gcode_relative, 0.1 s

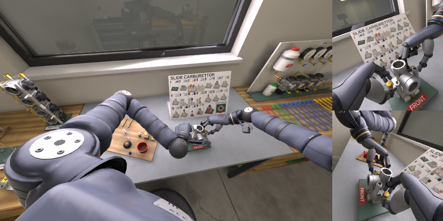R 520 27 84, -29 20 -93, -10 97 24, 18, tips 16 31 123, 24 63 124, 6 64 124, -9 43 56, -22 42 51. L 451 101 84, 37 -18 -91, -83 -51 -24, 23, tips 16 -28 124, 24 -66 125, 6 -66 125, -10 -40 61, -22 -40 54. Base. Head 32 48. Camera 118 41 632, 56 36 -74, 54 -84 0

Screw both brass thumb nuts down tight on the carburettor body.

T1 G91 G1 X-0.3 Y0.4 Z0.7 A0.1 B-0.1 C0.4 S17.8
T2 G91 G1 X0.0 Y0.0 Z0.0 A0.2 B0.1 C0.5 S23.7
T2 M100 (thumb) -1.1 0.4 0.0
